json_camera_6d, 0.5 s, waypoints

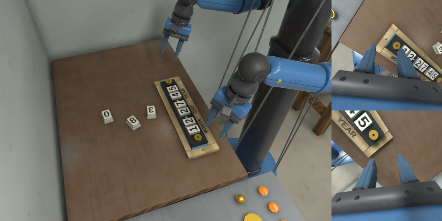R 16 -229 1060, -27 72 64, -96 -26 -11, 45. L 151 50 811, -28 69 67, -72 -61 32, 45. Base. Camera 782, 0 -67 -75
{"right": {"position": [0.016, -0.229, 1.060], "rotation": [-0.093, 0.646, -0.757, -0.959, -0.264, -0.108], "gripper": 0.045}, "left": {"position": [0.151, 0.050, 0.811], "rotation": [-0.632, 0.394, -0.667, -0.722, -0.612, 0.323], "gripper": 0.045}, "base": [0.000, 0.000, 0.000]}

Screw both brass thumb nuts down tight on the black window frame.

{"done": true}
